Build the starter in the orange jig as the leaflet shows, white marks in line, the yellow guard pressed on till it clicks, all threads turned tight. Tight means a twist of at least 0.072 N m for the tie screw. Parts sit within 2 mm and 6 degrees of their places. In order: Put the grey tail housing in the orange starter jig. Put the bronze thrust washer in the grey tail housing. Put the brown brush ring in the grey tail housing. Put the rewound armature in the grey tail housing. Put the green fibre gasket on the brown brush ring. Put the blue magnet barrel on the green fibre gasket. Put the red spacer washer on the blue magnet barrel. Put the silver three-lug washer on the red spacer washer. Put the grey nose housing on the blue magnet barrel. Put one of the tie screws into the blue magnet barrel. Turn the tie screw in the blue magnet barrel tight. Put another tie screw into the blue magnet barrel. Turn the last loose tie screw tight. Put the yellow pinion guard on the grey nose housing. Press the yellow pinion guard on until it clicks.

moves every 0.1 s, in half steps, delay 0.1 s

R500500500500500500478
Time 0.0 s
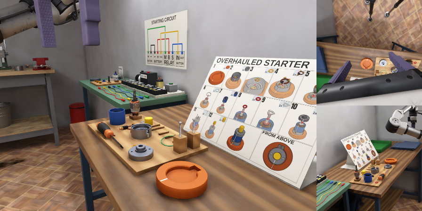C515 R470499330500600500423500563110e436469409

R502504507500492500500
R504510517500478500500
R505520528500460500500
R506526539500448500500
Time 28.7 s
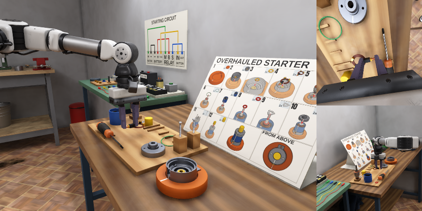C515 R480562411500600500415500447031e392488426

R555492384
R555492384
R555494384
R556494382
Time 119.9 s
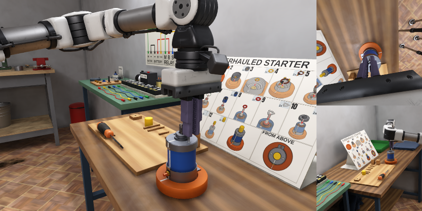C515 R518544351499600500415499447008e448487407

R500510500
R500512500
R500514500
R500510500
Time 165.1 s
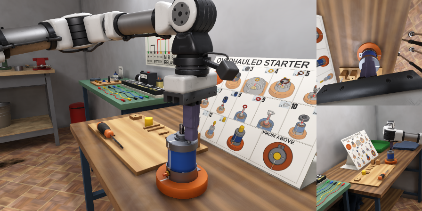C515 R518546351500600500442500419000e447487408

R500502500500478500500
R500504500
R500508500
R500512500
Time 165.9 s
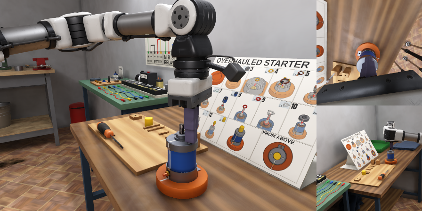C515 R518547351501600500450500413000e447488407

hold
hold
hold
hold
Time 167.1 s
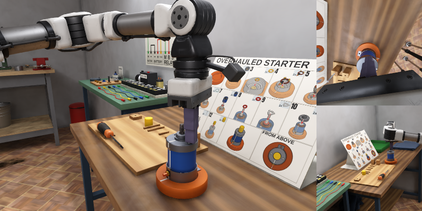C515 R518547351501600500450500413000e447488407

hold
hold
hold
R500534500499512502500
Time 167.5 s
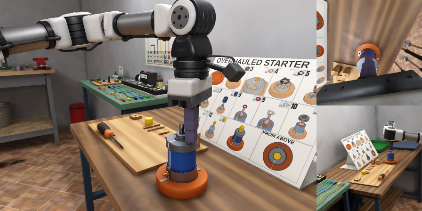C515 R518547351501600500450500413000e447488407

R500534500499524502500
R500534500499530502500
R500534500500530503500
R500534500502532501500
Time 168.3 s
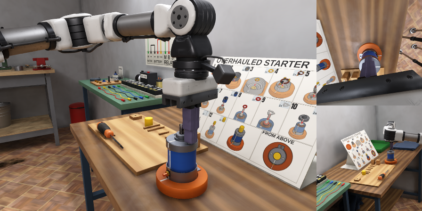C515 R518547351500600500425501434000e448489407

R500534500499512502500
R500534500499512502500
R500534500499512502500
R499534502499518502500
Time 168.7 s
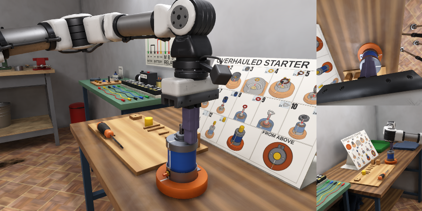C515 R518547351501600500420501440000e448489408

R499534502499526502500
R499534502499532502500
R500534500499532502500
R500534500499532502500
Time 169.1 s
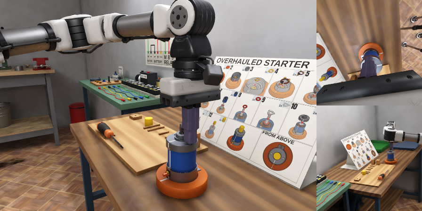C515 R518547351501600500410501456000e448489408

R500534500499530502500e503528503
R499534502499524502500
R499534502499518502500
R499534502500514503500
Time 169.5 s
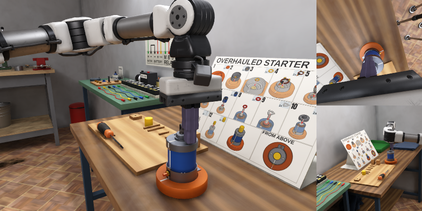C515 R517547351501600500404501472000e448491408

R499534502500512503500
R500534500499510502500
R499534502499512502500
R499534502499512502500
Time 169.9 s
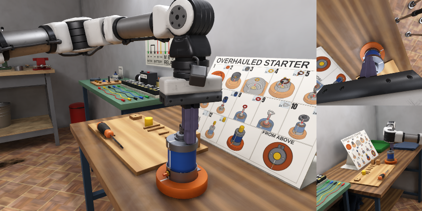C515 R517547351501600500403501478000e448491408

R499534502499512504500
R499534502499510504500
R500534500499512502500
R500534500499512502500
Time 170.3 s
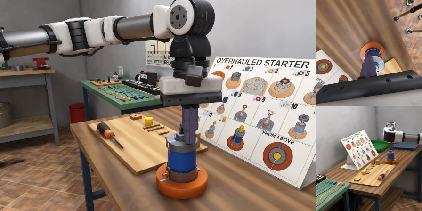C515 R517547351501600501401501484000e448491408

R499534502499512502500
hold
hold
hold
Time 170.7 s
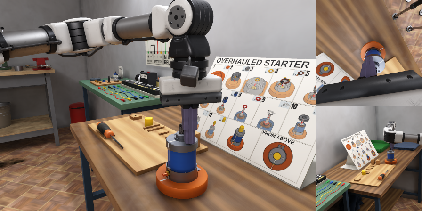C515 R517547351501600500401501489000e447491408

hold
hold
R500512500
R500494500499496504500
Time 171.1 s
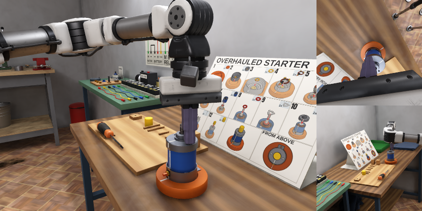C515 R517547351501600500401501489000e447491408

R502490501497466503500
R502490501499432502500
R502498501500414500500
R504502501500410500500
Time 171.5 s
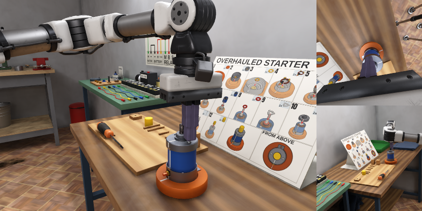C515 R517546351500600500412500453000e448489408

R504502501500410500500
R503500503500416500500
R502500501498444499500
hold
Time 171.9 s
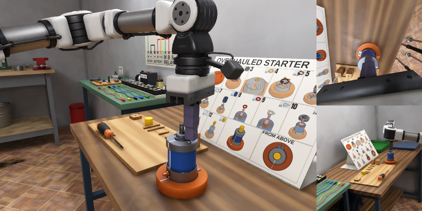C515 R518546351500600500449500414000e447486407

R500506500
R500510500
R500516500
R500520500
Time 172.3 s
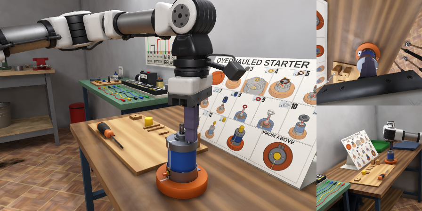C515 R518547351500600500450500413000e447487408

R500524500
R500532500
R500534500
hold
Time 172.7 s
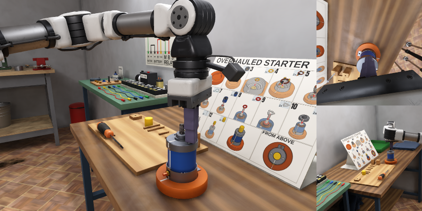C515 R518547351501600500450501413000e447487408

hold
hold
hold
hold
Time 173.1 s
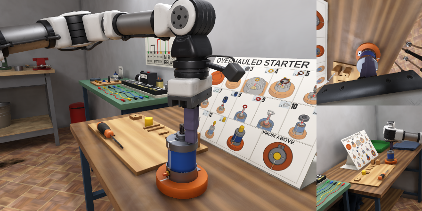C515 R518547351501600500450501413000e447487407

hold
R500534500499512502500
R500534500499524502500
R500534500499530502500
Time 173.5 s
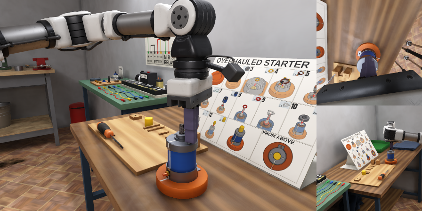C515 R518547351501600500442501419000e447487407

R500534500500530503500
R500534500500524503500
R500534500499516502500
R500534500499512502500
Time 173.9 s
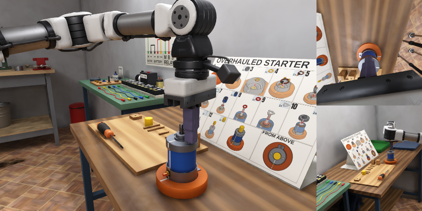C515 R518547351500600500432501427000e448488407

R499534502499512502500
R500534500499512502500
R500534500499514502500
R500534500499520502500
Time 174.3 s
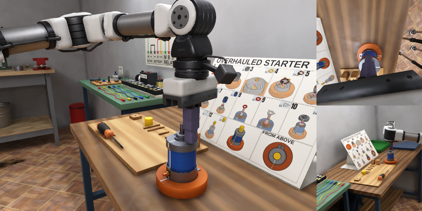C515 R518547351501600500427501432000e448488407

R499534502499526502500
R499534502499530502500
R499534502499530502500
R500534500499524502500
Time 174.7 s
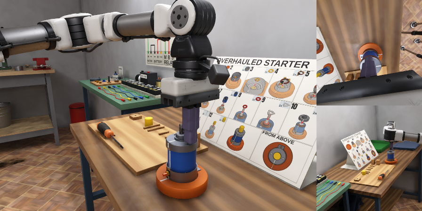C515 R518547351500600500416500446000e448488407

R500534500499518502500
R502534501499514502500
R500534500499512502500
R502534501499512502500
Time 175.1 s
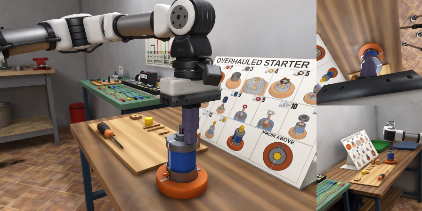C515 R518547351500600500411501455000e448489408

R500534500499512502500
R499534502499520502500
R499534502499526502500
R499534502499532502500
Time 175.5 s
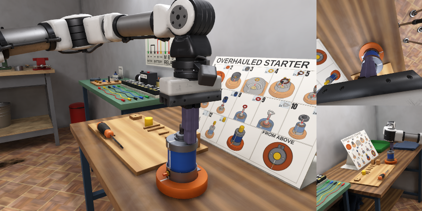C515 R517547351501600500406501465000e448489408

R500534500499532502500
R500534500499532502500
R500534500499530502500
R500534503499520502500
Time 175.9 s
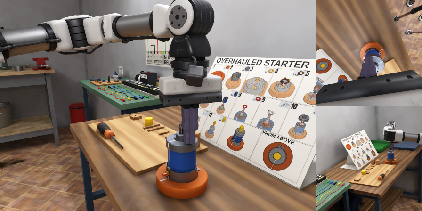C515 R517547350501600501401501485000e448490408

hold
R502534501
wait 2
R502512501
R502494501499496502500
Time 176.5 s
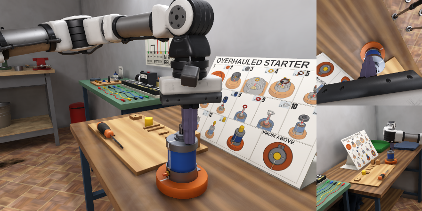C515 R517547350501600500401501489000e447490408

R502490501499468502500
R502492501499434502500e501496498
R502498501499414502500
R504502501500410500500
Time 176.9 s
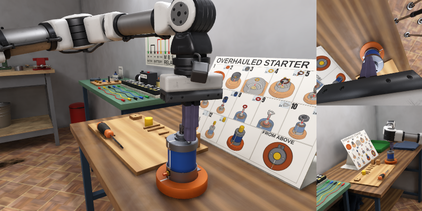C515 R517546351499600500408499460000e448488408

R506500502500410500500
R503500503500416500500
R502500501498444499500
R499502502500476500500
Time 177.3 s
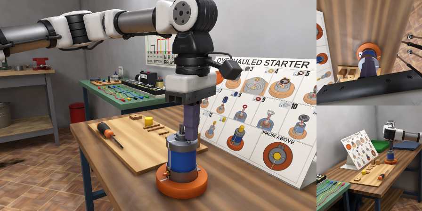C515 R518546351500600500446500416000e447486407

R500506500
R500510500
R500516500
R500520500
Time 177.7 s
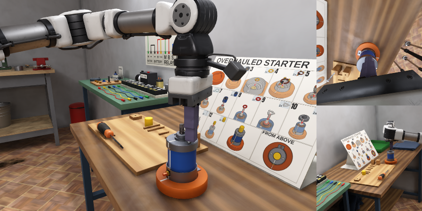C515 R518547351500600500450500413000e447486407

R500526500
R500536500
hold
R502538501499500502500
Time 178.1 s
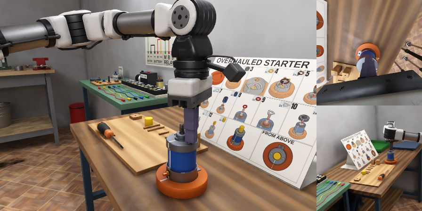C515 R518547351501600500450501413000e447486407

hold
hold
R502538501499512502500
R500538503499524502500
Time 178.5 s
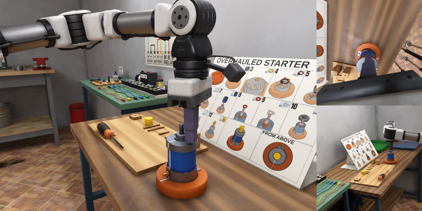C515 R518547351500600500448500414000e448487407

R500538503499530502500
R504504501500494500500
hold
hold
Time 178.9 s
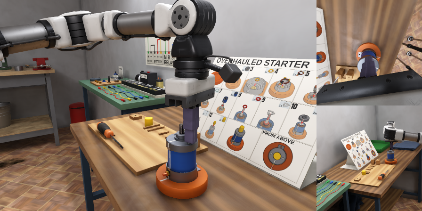C515 R518547351500600500446500416000e448486407

hold
hold
R497514500499500502500
R494524500
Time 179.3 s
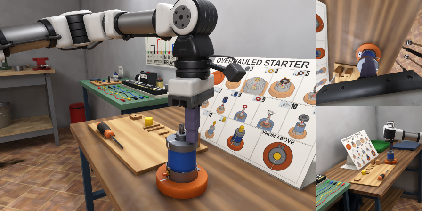C515 R519547351500600500447500415000e447486407

R494532500
R494540500
R494542500
hold
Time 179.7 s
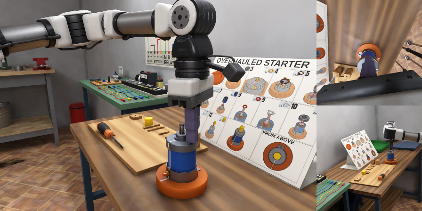C515 R519547351502600500447501415000e447486407

hold
R494542500499506504500
R494542500499512504500
R494542500499516504500
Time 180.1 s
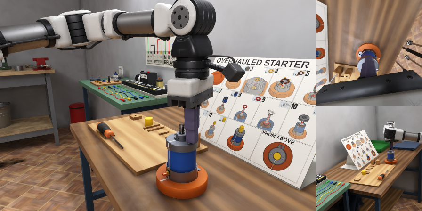C515 R518547351501600500445501416000e448487407

R496542502499516504500
R496542502500512503500
R496542502499510502500
hold
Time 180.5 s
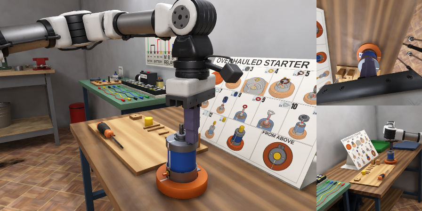C515 R518547351501600501438501421000e448487407

R496542502499506504500
R496544502499506504500
R496542502499508504500
hold
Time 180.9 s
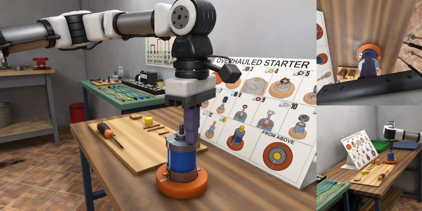C515 R518547351501600500436501424000e448487407

hold
hold
hold
hold
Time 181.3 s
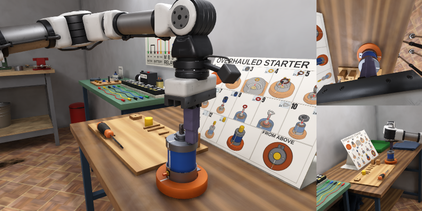C515 R518547351501600500434501425000e448487407

R496516502
R498488506499502502526
R499454523499504502500
R504426548500508500500
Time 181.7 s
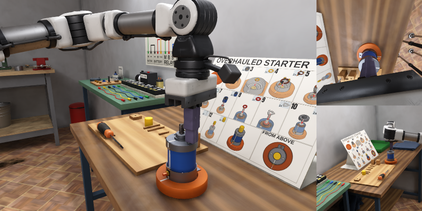C515 R518546352500600500434500425000e446485408

R511450586500514500500
R519494616500520500500
R520526633500522500500
R520536633500522500500
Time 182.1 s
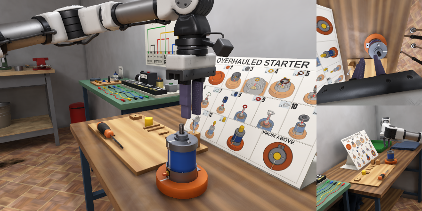C515 R521539373500600500425500434026e440485412

R518538623500522500500
R517536609500520500500
R513526585501514498500
R510518562503510500500
